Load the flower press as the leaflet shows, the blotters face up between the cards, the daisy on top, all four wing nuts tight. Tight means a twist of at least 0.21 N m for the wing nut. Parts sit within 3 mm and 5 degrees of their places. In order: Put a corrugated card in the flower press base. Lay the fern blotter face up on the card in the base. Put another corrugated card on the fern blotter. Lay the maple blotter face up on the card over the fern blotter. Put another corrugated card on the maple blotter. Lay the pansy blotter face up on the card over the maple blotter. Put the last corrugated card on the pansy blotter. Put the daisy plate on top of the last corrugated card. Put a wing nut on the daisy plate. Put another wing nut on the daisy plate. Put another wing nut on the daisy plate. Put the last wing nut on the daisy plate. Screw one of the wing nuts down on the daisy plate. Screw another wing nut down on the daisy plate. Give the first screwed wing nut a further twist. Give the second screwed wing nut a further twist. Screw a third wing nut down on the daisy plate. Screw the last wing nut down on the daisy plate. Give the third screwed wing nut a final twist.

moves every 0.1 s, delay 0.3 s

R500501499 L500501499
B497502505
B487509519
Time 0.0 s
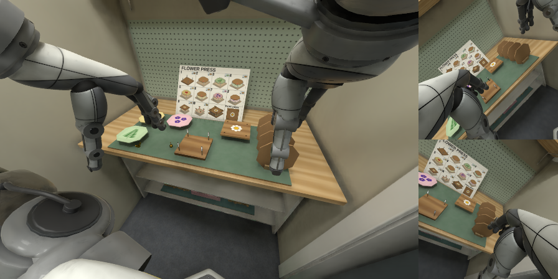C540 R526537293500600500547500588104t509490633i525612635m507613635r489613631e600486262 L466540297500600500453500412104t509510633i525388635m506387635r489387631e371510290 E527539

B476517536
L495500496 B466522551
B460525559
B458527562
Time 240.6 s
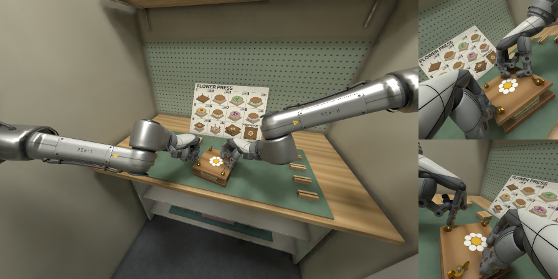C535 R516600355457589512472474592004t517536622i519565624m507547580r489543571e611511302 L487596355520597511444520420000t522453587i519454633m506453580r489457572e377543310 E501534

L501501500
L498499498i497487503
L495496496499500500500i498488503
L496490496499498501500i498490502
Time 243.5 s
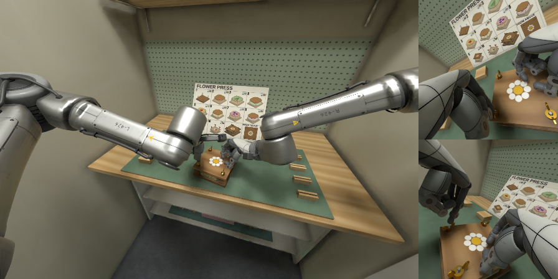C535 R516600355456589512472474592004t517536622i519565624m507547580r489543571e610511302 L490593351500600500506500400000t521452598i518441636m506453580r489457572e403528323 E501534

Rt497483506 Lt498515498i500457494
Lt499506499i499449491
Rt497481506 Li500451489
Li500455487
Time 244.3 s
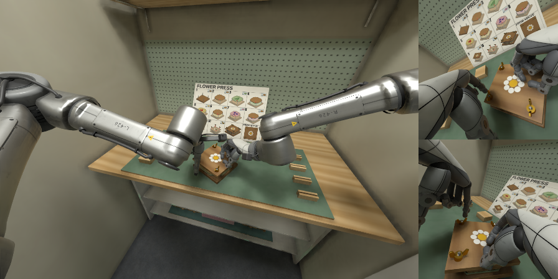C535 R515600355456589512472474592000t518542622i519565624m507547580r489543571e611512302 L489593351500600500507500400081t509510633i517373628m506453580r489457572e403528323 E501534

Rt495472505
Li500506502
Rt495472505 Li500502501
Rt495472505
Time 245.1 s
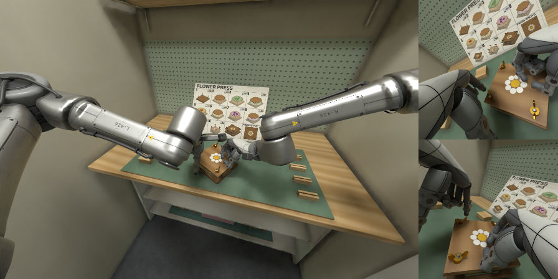C535 R515600355456589512472474592001t518539621i519565624m507547580r489543571e611512302 L489593351500600500507500400074t509510633i516387634m506453580r489457572e403528323 E501534

Rt495472505
Rt495472505
hold
hold
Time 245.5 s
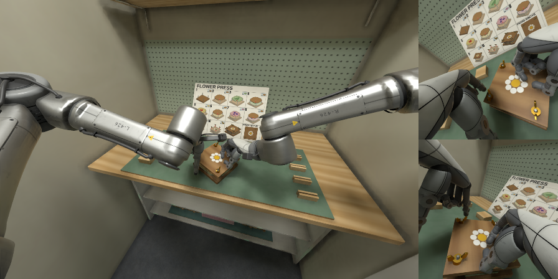C535 R515600355456589512472474592003t518537621i519565624m507547580r489543571e611512302 L489593351500600500507500400074t509510633i516387634m506453580r489457572e403528323 E501534

hold
hold
Rt495473505
hold
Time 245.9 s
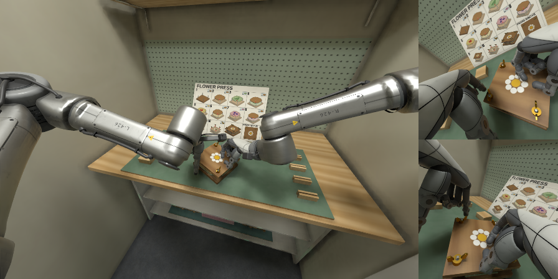C535 R515600356456589512472474592003t517537622i519565624m507547580r489543571e610512302 L489593351500600500507500400074t509510633i516387634m506453580r489457572e403528323 E501534

Rt495474505
Lt500497501i500501500
L500498501t501493501i500504501
R501512498 L500494503t502490501i500507501
R500512499 L500492506500496500500t502489500i500509501
R500512499t496475506 L499493510500491500500t502491499i500510500
R500512499 L499497511500487500500t502491498i500510500
R500512499 L500502511501484499500t502491494i500510496
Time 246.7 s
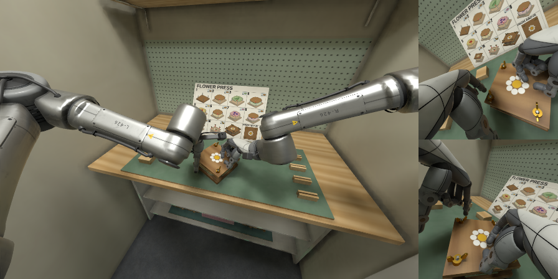C535 R515600356456589512472474592003t517537622i519565624m507547580r489543571e610512302 L489591352500600500507500400062t510502634i516394635m506453580r489457572e403527323 E501534

L500504511501482499500t502490492i500511493
R500512499t496476505 L499505511500481500500t503490490i500510490
L499504510500484500500t502490494i500510492e516498505
R500513498t496477505 L500504507501488500500t502490497i501510495
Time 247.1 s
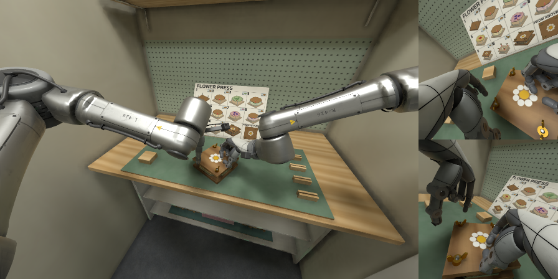C535 R514600357456589512472474592004t517536622i519565624m507547580r489543571e609512303 L489590357501600500528500404042t512489630i516408633m506453580r489457572e408527325 E501534

Rt496478505 L500502504501493500500i501510498
Rt496479505 Li501510500
Li501510500
Rt496480505 Lt501497500i501505500
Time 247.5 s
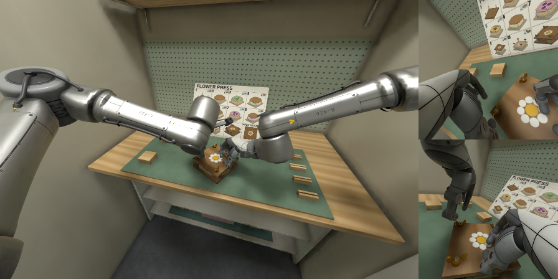C535 R514600357456589512472474592005t517535622i519565624m507547580r489543571e609511303 L489591360502600501548500413023t515477623i517421624m506453580r489457572e413527327 E501534

Lt501496500i501506500
Lt501493500
Rt497481505
Lt501495500
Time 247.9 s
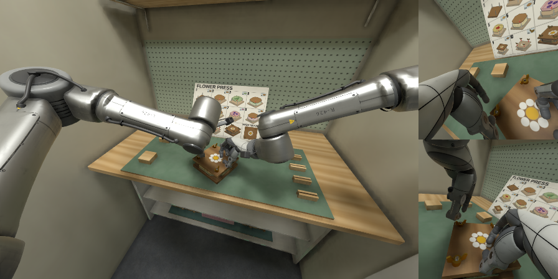C535 R514600357456589512472474592005t517535622i519565624m507547580r489543571e609511303 L489591361502600501549500413015t516473623i518431624m507453580r489457572e413527327 E501534

Rt497482505 L500502500500499500500t500498499i500502499
L500504500500498500500t500499500i500501500
Rt497483505 L500507500500497500500t500498499i500502499
L500510501500495500500t500495499i500504498m500500499r500500498
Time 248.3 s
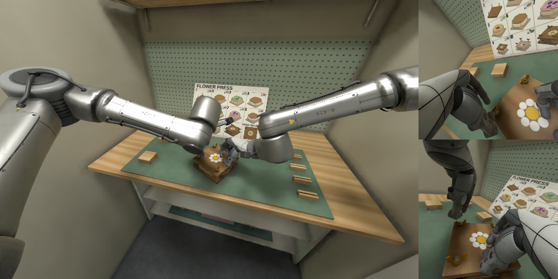C535 R514600357456589512472474592004t517536622i519565624m507547580r489543571e609511303 L489591361502600501549500413007t517467622i519434624m507453580r489457572e413527327 E501534

L500513501501494499500t501493498i501507497m500500497r500500497
Rt497483506 L500514500501496499500t500494499m500500496r500500497
Rt497484506 L500513500t500502501i500497502m500499502r500500501
L500512500499501500500i499495502m500500502
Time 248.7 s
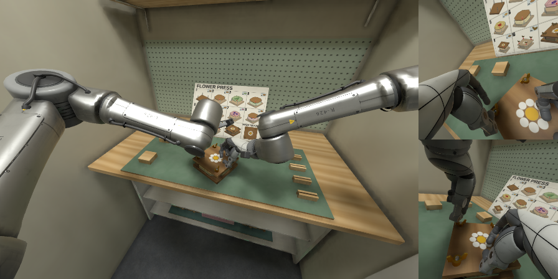C535 R514600357457589512472474592004t517536622i519565624m507547580r489543571e609511303 L489594361502600501554500416002t517463621i519437623m507454579r489457571e415529328 E501534

Rt497484505 L500510500499505501500i499494502
L500510501499513502500i498493504m500500502r500500501
L500509501498522503500t499505503i498493505
L499509501498527502500t499505503i498491506e479502493
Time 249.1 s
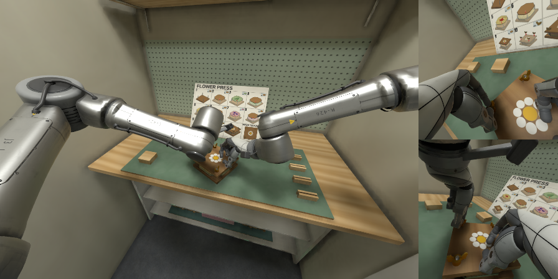C535 R514600357457589512472474592003t517537622i519565624m507547580r489543571e609512304 L489598361503600502555500416000t518460621i520440621m507453579r489457571e415531329 E501534

L499509501499529501500t499506503i498490506e475503491
Rt497484505 L499510500499530500500t499507503i498489506m500499500e473507490
L500510501499530500500i497488507e472507489
L500510501499530500500t498508503i497487507e475508489
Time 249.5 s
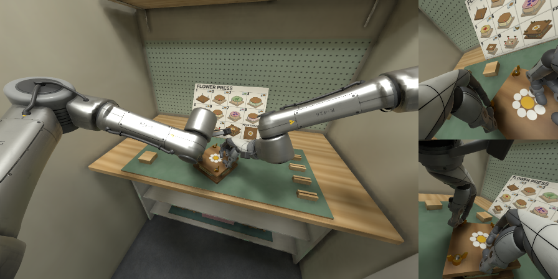C535 R514600357456589512472474592003t517537622i519565624m507547580r489543571e609512304 L489598362500600501525501403000t518461621i520440620m507454580r489457571e406531326 E501534

L500510500499529501500t498509504i497485508
L500510500501529504500i497484508
L501510500503529507500t498510504i497483508
L501504500505525507500t500499499i500499500
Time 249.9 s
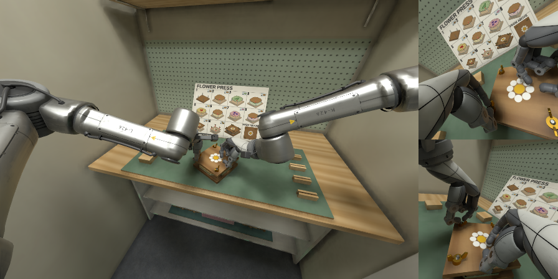C535 R514600357456589512472474592003t517537622i519565624m507547580r489543571e609511304 L489598362500600501481501402000t518461621i520440621m507453580r489457571e396532322 E501534

L501504499505518506500t501495498i500501500
L501504499503510504500i500503499
Lt501495499i501504499
Lt501495498i501505498
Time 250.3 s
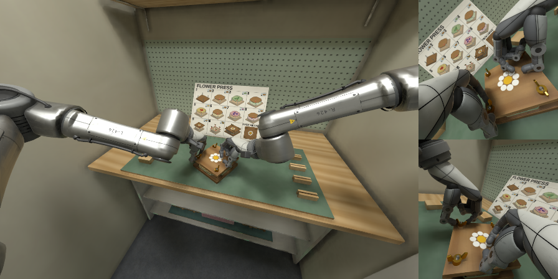C535 R514599357457589512472474592003t517537622i519565624m507547580r489543571e609511303 L488599362492599509446503416012t516468624i517429626m507453580r489457571e392533319 E501534

Lt501495498i501505498
L499503500500501500500t501494498i501506498
L500502500500504501500t501488496i502513494m500500498r500500498
L500501500501508503500t502481493i504519490m500500496r500500497
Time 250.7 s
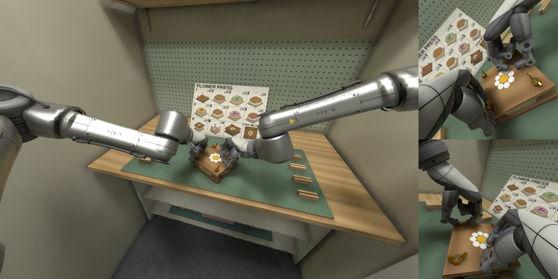C535 R514599357456589512472474592003t517537622i519565624m507547580r489543571e609511303 L489600362490599511441503419007t517466623i518431625m507453580r489457571e392533319 E501534

L500501500504513505500t502479491i504522488r500500497e499494498
Rt497485505 L501500499507517506500t501481492i503518490m500500497r500500497
L501499498510520506500t502482493i502517492m500500497r500500497
L501500497510521505500t502483493i498515492m500500497r500500497
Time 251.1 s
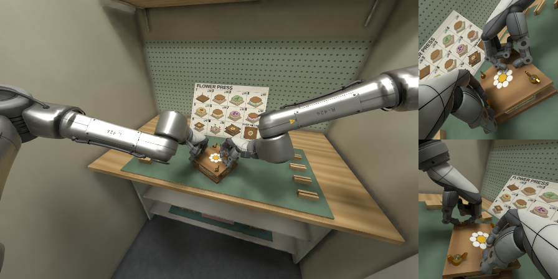C535 R514599357457589512472474592003t517537622i519565624m507547580r489543571e609511303 L488600362488598513435503424001t518461621i520436623m507453577r489457569e392532319 E501534

L502501496510522504500t502485494i493512494m500500497r500500497
L501502497511523504500t502487495i493511494m500500497r500499497
L499503499511522503500t503488495i499509496m500500497r500499497
L499503500509522502500t502489495i499507496m500500497e488500491
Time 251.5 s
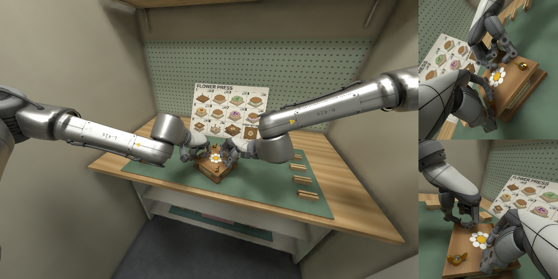C535 R514600357457589512472474592004t517536622i519565624m507547580r489543571e609511303 L489600362487594531415506447000t518461622i524438623m507453573r489457565e388533317 E501534

L498502501506522501500t503490496i501506498m500499497r500499498
L499502502502522500500t502491497i501505498
L499502502500521500500i501506497r500499499
L500502502499521500500t502491497r500498499
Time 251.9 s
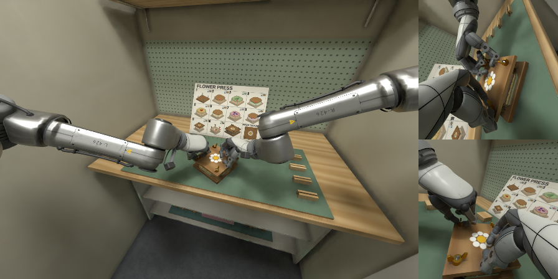C535 R514600357457589512472474592003t517537622i519565624m507547580r489543571e609512303 L489599362497588548402508480000t518461622i519438623m507453570r489456562e383533313 E501534

L501503501499521500500
L501503501499521499500
L501502502499521499500t503488496i502509497e559433500
L501501503500521500500t503486495i502510496
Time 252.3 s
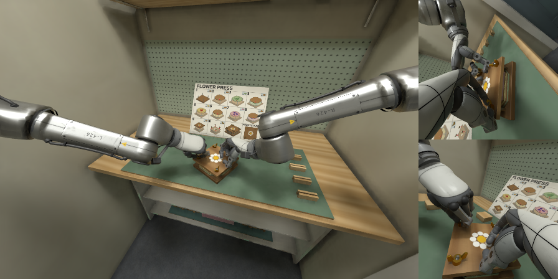C535 R514600357457589512472474592003t517536622i519565624m507547580r489543571e609512303 L489599362512587547401508512001t518461622i519437623m507452568r489454560e386520311 E501534

L500501502500521501500e541477507
L500501502500521501500t503487495e524496510
L500502501499521501500t503488495i501508496e515506512
Rt497486505 L501502501499521501500t503489496e510512513
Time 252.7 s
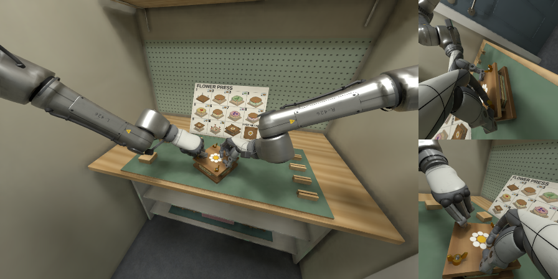C535 R514599357457589512472474592003t517537622i519565624m507547580r489543571e609511303 L489599362528587541410509543001t518462622i519438623m507452568r489453560e406500311 E501534

L501502501499522501500t503490496i501507497e507516513
L501502501500522500500t503489496e505520514
L502502501500522500500t503489496i502511494e505522515
L502501500499522500500e506523515
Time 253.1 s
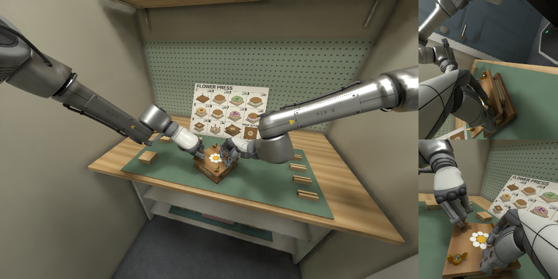C535 R514600357457589512472474592003t517537622i519565624m507547580r489543571e609512303 L489599362538587531427508568001t518462621i519436624m507452568r489453560e410504316 E501534

L503501499499519500500i503515492e505522513
L503502499500514500500t501487496i504520489e504518510
R500501500500500500500 L500501499500494500500t501487497e500492496
Lt501488498
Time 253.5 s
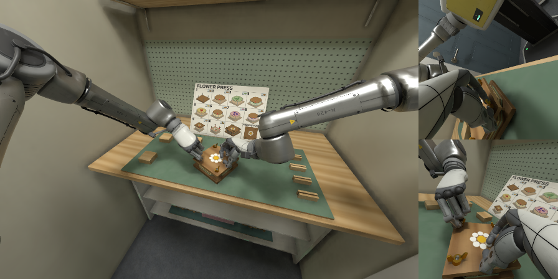C535 R514600356457589512472474592004t517536622i519565624m507547580r489543571e609511303 L489599362546587518451508587003t518460620i517431626m507452568r489453560e411513321 E501534

Lt500489497
Rt499492502 Lt501488496
Lt501488496
Rt499494501 L500500497t501488497
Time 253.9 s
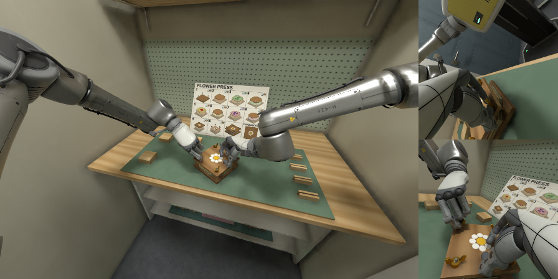C535 R514599357457590512472474592008t516532625i519565624m507547580r489543571e608510302 L489599362545587519447509584002t518459620i518431626m507452568r489453560e411511319 E501534

Rt499495501 L500500495500499500500t501488497i504520490e494502499
Rt499496501 L499500492500496500500t501488497e486503496
Rt500497500 L498501489500493500500t501488496e479504493
L497501485500491500500t501488496i504518490e475505490
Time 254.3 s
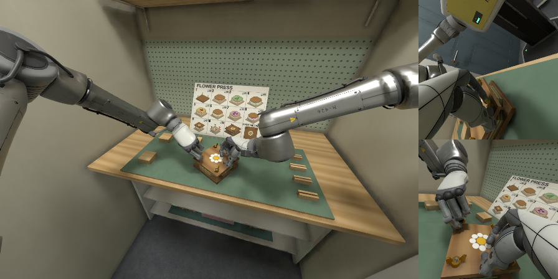C535 R514599356457589512472474592008t516532624i519565624m507547580r489543571e609510302 L489599362544587520446508584002t518460621i518431626m507452568r489453560e409511319 E501534

Rt500498500 L497501483500489500500t501489496e473505488
Rt500499500 L499501483500488500500t501489497i503516491e474506488
L500501483500488499500t501489497e477504488
Rt500501500 L500501483499488499500t501489497i503515492e481501488
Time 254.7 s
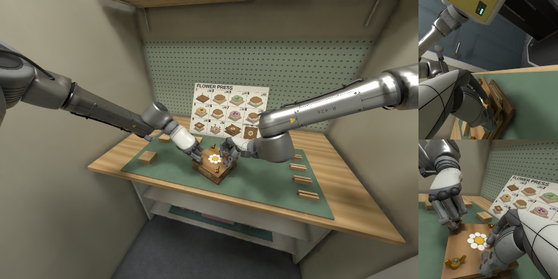C535 R514599356457589512472474592008t517532623i519565624m507547580r489543571e609510302 L488599358540587527434507574002t518461621i518432626m507452568r489453560e399512315 E501534

L501500482499488500500t501489497
Rt500502500 L502500483500488500500t501488496
L503501484500488499500t501488496i503515492
Rt500502500 L503501486500490499500
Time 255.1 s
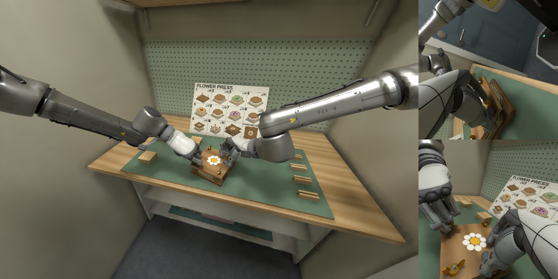C535 R514599356457589512472474592007t517533623i519565624m507547580r489543571e609510302 L487599352534587535420507560002t518461621i518433626m507452568r489453560e391512309 E501534

L502501488500493500500t501489497
R500503499 L502500491499495500500
R500504499 L502500494499497499500
R500505499t500501501 L502501495
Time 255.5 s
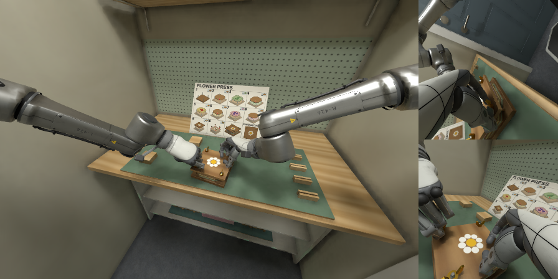C535 R514599356457589512472474592004t517536622i519565624m507547580r489543571e609511302 L487599348528587540412507546002t518461621i518434625m507452568r489453560e387513306 E501534

R500506499t500500501 Lt501489496i502513493
R500507500 Lt501489496
Lt501489497i502512494
R500506500
